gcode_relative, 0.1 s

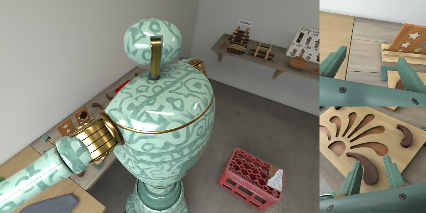R 345 -48 855, 38 70 -61, 88 -48 1, 38. L 398 330 931, 82 7 -57, 8 -100 -1, 90. Base. Camera -262 324 1667, 47 -53 -71, -73 -69 3

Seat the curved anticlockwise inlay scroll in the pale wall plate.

T1 G91 G1 X20.3 Y1.5 Z3.9 A-0.5 B-0.2 C-1.1 S78.4
